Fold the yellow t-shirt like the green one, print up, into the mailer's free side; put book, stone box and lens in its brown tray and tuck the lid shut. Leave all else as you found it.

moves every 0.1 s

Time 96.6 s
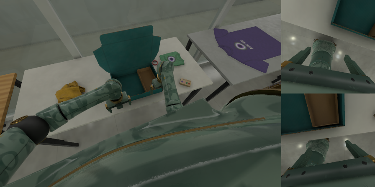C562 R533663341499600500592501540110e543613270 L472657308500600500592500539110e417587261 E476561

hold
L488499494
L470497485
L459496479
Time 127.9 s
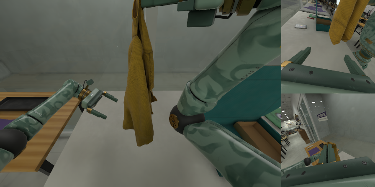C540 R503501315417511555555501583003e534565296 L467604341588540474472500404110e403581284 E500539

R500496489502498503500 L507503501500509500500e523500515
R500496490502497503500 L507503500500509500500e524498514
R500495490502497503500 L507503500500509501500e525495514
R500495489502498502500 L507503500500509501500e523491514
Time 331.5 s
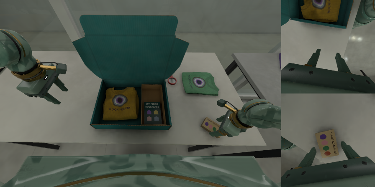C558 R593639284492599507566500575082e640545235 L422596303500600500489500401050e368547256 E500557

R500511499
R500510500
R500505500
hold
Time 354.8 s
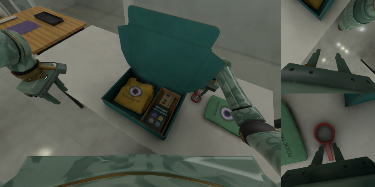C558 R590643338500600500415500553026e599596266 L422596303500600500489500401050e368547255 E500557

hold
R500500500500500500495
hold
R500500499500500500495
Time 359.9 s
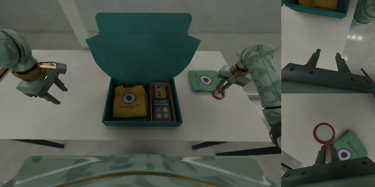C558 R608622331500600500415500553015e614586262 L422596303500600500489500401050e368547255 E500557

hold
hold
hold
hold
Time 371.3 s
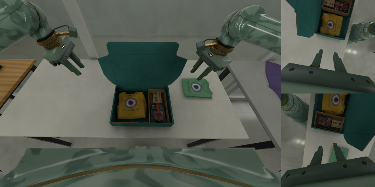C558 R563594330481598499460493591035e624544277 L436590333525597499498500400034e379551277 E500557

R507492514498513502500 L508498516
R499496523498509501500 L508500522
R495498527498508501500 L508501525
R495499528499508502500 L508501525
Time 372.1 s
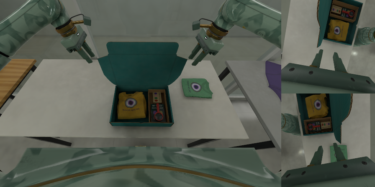C558 R563591351475597500491498600035e614543289 L444590354527596499498499400034e394552292 E500557

R495497527498508502500 L508500525
R496497525499508502500 L508500523501499500500
R497499515500505501500 L505500513
L501499504
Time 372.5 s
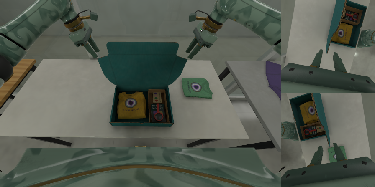C558 R561590361472596500501500600035e606543295 L447590363527596499499499400034e402551298 E500557

hold
hold
R498506500500500500496 L503506499500500500497
R496513500 L505513499500500500495
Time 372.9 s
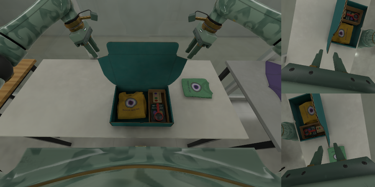C558 R561591362472596501502500600031e606544295 L448591363527596500499500400034e403551298 E500557

R495516499 L506516499
R495515499500500499495 L505516499501500500497
R495515499 L505515499
R495515499 L505515499
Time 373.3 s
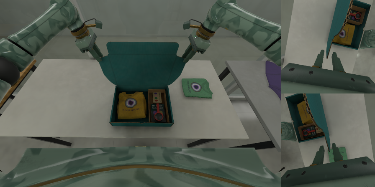C558 R558598362473596500502500600026e605547296 L450598363527596500499501400026e404555298 E500557

R495515499 L505515499
R495514500 L505514498
R497508500 L503508499
R499502499501500500497 L501502499500501499497
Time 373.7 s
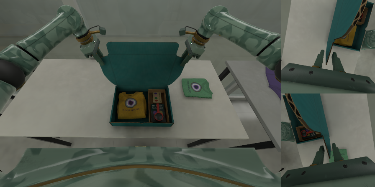C558 R556604362473596500502500600026e603550296 L452604363527596500499501400026e405558297 E500557

hold
L500500499500500500500
hold
hold
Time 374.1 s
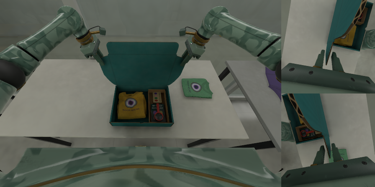C558 R556604361473596501502500600023e604550296 L452604363528596500498500400023e405559297 E500557

L500499500
hold
hold
R500500500500499500496 L500500499500500500496
hold
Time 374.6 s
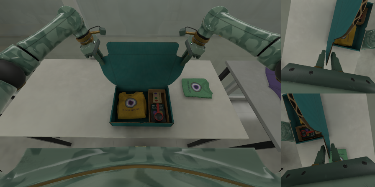C558 R556604362473596501501500600019e604550296 L452604363528596500498500400019e405559297 E500557

R500500499499500501496 L500499500500499500496
L500499500
R500499500500500500496 L500500500500500500496
hold
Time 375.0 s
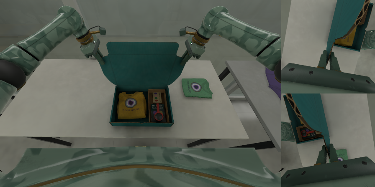C558 R556604362472596500501500600011e603550296 L452604363528596500499500400011e405559297 E500557

R500500500500500500497 L500499499500500500497
L500499499
R500499499500500500497 L500499499500500501497
R500499499
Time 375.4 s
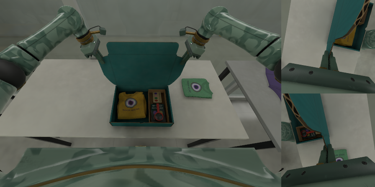C558 R556604362472596500501500600003e603550296 L452604363527596500499500400002e405558297 E500557

L500500500500500500500
hold
hold
R499499496501507500506 L500500497501493500506
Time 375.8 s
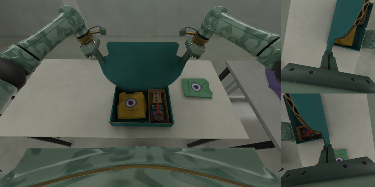C558 R556604361472596501503500600003e603550296 L452604363527596500500500400002e405558297 E500557

R499499493501514500500 L500500494501486500500
R499499492501516500500 L500500492501484500500
R499499492501516500500 L500500492501484499500
R498499493501516500500e511494492 L501500493501484499500
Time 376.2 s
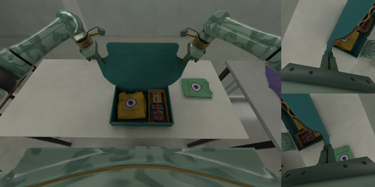C558 R556604359473596508523498597003e609550292 L452604360527596508521502402003e399559294 E500557

R498499493501516500500 L501500493501484499500
R498499493501516500500 L501500493501484499500
R498499493501516501500 L502500493501484499500
R498499493501516501500 L502500494501483500500
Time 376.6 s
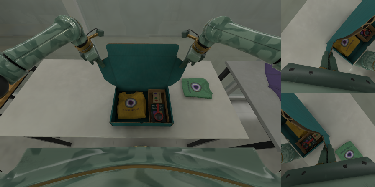C558 R555605355476596517548497587003e613549289 L453605357525595517546503411003e395560290 E500557

R498499493501516501500 L502500494501483499500
R497499494502516501500 L502500494501484499500
R497499494502517501500 L502500493501484499500
R497499494501517501500 L502501494501483499500
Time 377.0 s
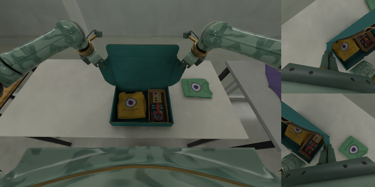C558 R554605353480595525568496573003e615548287 L454605354521595524566504425003e392560288 E500557

R497500494501515500500 L503501495501485499500
R499499497501509500500 L501500496500490500500
R500499499 L500500498500496500500
hold
hold
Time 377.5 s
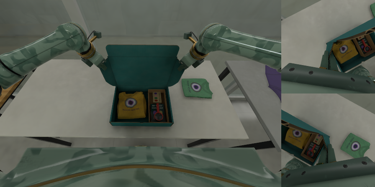C558 R553605352482594527575496566003e616548287 L455605353519594527574504433003e392560288 E500557

hold
hold
R499499497501509500500 L501500498501492500500
R498499495501516500500 L502501496501485500500
R498499495502518501500 L502501495501483499500
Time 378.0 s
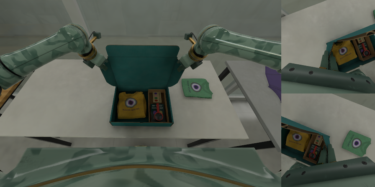C558 R552605351485594531584496554003e616548287 L456605352516594530583504444003e392560288 E500557

R498499495502517501500 L503501495501484499500
R497499496501517501506 L503501495501483499506
R497499496501517501500 L503501496501483499500
R497499496502517501500 L503501496501483499500
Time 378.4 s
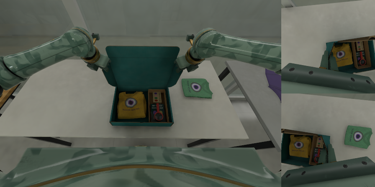C558 R551606349491593535595498532004e615547287 L458606350510593535594503465003e392560288 E500557

R497499496502517500500 L503501496501483499500
R497499497501517501500 L503501496501483499500
R497500497501517501500 L503501497501483499500
R497500497502517501506 L503501497501483499500
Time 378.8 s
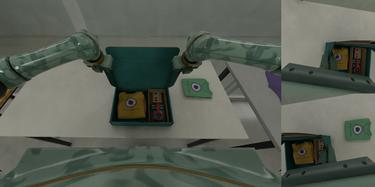C558 R548606347497592538600500508004e613547290 L459606348503592538599501489004e394560290 E500557

R497499498502517501500 L503501497501483499500
R497499498501517501500e490494509 L503501498501483499506
R497499498501516501500 L503501498501484499500
R499499499501510500500 L501501499501490499500
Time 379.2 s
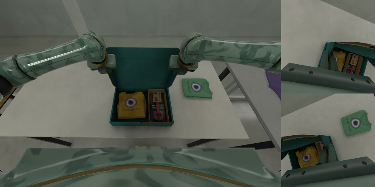C558 R547606346503592539599503486005e610546292 L461606347497592540599498511004e397560292 E500557

hold
hold
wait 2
R501500495504505499500 L500503494503495501500
R500502490507507499500 L501506489507492500500
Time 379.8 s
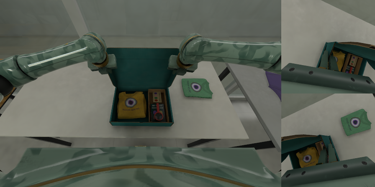C558 R546606345504591541598503483005e609546292 L462606347496591542599497514004e398560292 E500557

R500505485509506499500 L500508484509494500500
R501507482510504499500 L499510481509496501500
R501508481511503499500 L498512480510497501500
R502509481511502499500 L498513481510498501500
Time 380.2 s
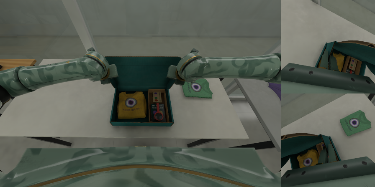C558 R546609338507583556597506479004e611550291 L462609339495583556598494519004e395565288 E500557

R502510482510501499500 L498514481510499501500
R502511482510501499500 L498514482510499501500
R501512483510502499500 L497515482509498500500
R501513483510502499500 L497516483509498500500
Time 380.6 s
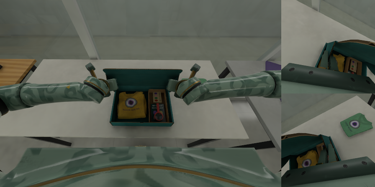C558 R546614331507572569597510480004e612558288 L462614332495572569598490517004e392571283 E500557

R501514484511501499500 L497517483510499501500
R501513485510501500500 L498516485509499501500
R502508491505501500500 L498511491505498501500
R502503497501501499500
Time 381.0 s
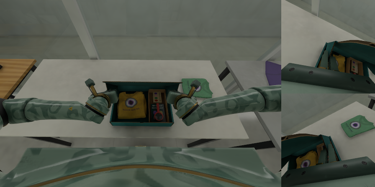C558 R545619325507562578597513481004e612566285 L462619326496562578598487515004e392578278 E500557

hold
hold
R501508494504501500500 L497511494503498501500
R501515489509501499500e497526487 L497518488508498501500
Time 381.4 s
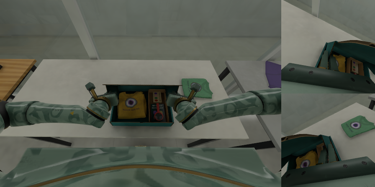C558 R545620324507559580597513482004e611568284 L462620325495559580598487515004e392579277 E500557

R501518487511501499500e497533481 L497521487510499501500
R501518488510501499500e498531479 L497520488509499501500
R501518488510501499500e497528479 L497520489509499501500
R502519488510500498500e496524480 L497521489510499501500
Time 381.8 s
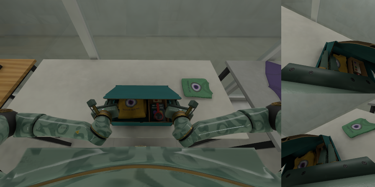C558 R545629318507542590598515485004e610581276 L462629318496543590598485512004e393585272 E500557

R502519489510499498500e496522480 L496521490510499502500
R502519490511500498500e495522480 L496521490510500503500e506518483
R502520490511500497500e493521481 L496522491510500503500e506520479
R502520491510499496500e493519481 L496522491510500503500e507518480
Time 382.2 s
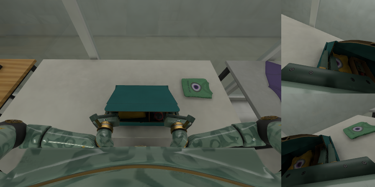C558 R546637314506525597599514490004e608590268 L461637314497525597599486507004e396592266 E500557

R502520492510499496500e492519481 L496522492509500503500e508518481
R502519493510500497500e491518482 L497521493508500503500e509517481
R502512495e494511488 L497514496505499501500
R502504498501501500500
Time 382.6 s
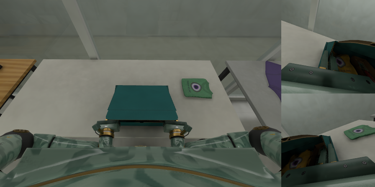C558 R546643311505514599599512493004e604596261 L461643312498514599599488504004e399598259 E500557

hold
L498502499
L500500500500500500500
hold
hold
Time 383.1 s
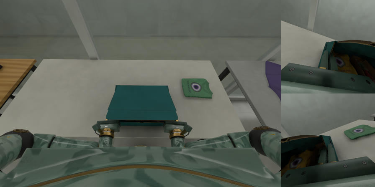C558 R546643311505514599599512493004e605596261 L461643312499514599599489503003e399598259 E500557

hold
L500500500500500500500
hold
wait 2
L500500500500499499510
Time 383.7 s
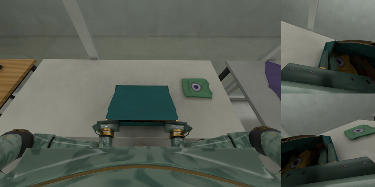C558 R546643311505514599599512493004e605596261 L462643312499514599599489502003e399598259 E500557

L500500500500499499507
L500499500500500500506
R501501499500501500506
hold
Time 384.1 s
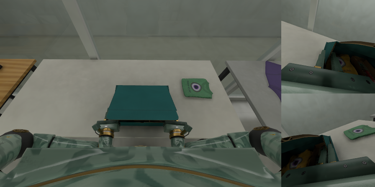C558 R546643311506514599599511493003e604597261 L461643312499514599599489503019e399598259 E500557

hold
L501500499
L500500495499500500500
L498500488499502501503
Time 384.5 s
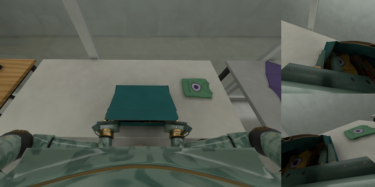C558 R546643311505514599599511493003e604597261 L461643311499515599599489502020e399598259 E500557

L498499483500504502500
L500498482500506503500
L501497483500507503500
L501498483500506502500e493495500
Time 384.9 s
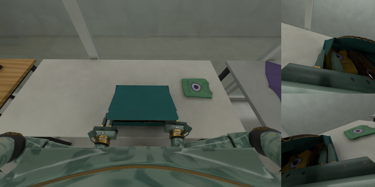C558 R546643311506514599599511493003e604597261 L461643304507515599600493494022e395596256 E500557

L498498487501507504500
L494497494503508509503
L491497498503509511500
L490497500503509512500
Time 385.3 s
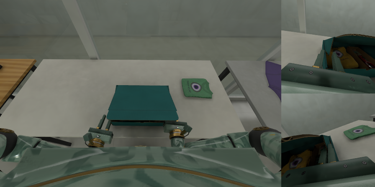C558 R546643311506514599599511493003e604597261 L458642300518513597598507481025e391592258 E500557

L490497500504509512500
L491497499504509512500e488486502
L491497499503509512500e487486500
L491497498503509512500e487485500
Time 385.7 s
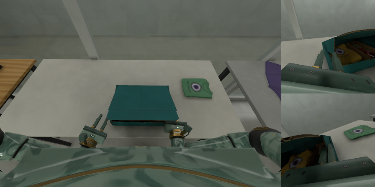C558 R546643311506514599599511493003e604597261 L454640300529512595591526469025e386585260 E500557

L491497499504509511500e488485498
L490497499504509511503e487486495
L490498498504509512500e486485494
L491498498503509512500e487485493
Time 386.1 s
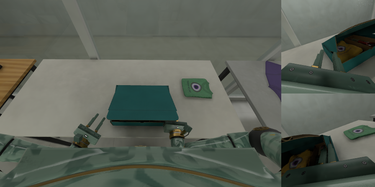C558 R546643311506514599599511493003e604597261 L449640299540513591580544459028e380579258 E500557

L493497499504510511500e489485494
L497495499506512508500e490487495
L499494499506513506500e491488495
L500494499506513506500e492489495
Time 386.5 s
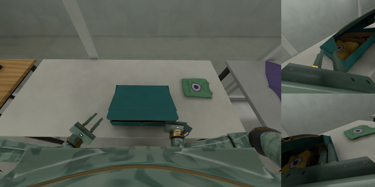C558 R546643311506514599599511493003e604597261 L448638299554511583565557450028e375573255 E500557

L500495499507513507500e493489497
L500495499507513507500e494489498
L500495498506513506500e494489497
L499494498506513506500e494489496
